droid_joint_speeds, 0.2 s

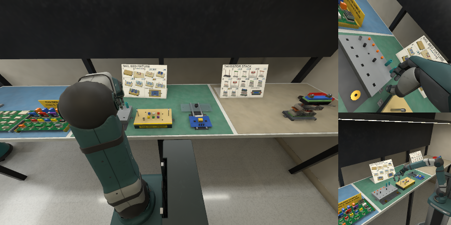R joints 72 10 108 25 0, 243 -509 159, 0 0 -100, 32 -95 -1, 24, tips 15 27 124, 21 66 125, 4 67 125. Torso joints 609. Base. Head -92 43. Camera -62 90 648, -2 -73 -68, -100 3 0

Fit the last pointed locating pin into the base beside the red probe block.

[-0.35, 0.40, -0.54, 0.16, -0.02, 0.75, 0.000, 0.000, 0.000, 0.000, 0.000, 0.000, 0.000, 0.000, 0.000, 0.000, 0.000, 0.000, 0.00, 0.00, 0.00]
